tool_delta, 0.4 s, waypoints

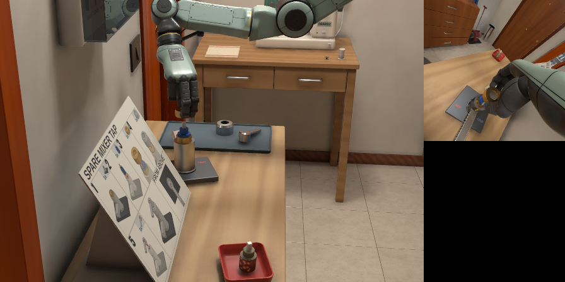R -70 595 1558, 0 100 0, 29 0 -96, 40, tips 20 26 148, 31 85 150, 8 86 150, -14 51 67. Base. Camera 790, 0 41 91, 100 0 0

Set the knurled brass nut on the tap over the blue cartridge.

R495506527500500496486t501520496i499490498m500490497r500500500 B500500500
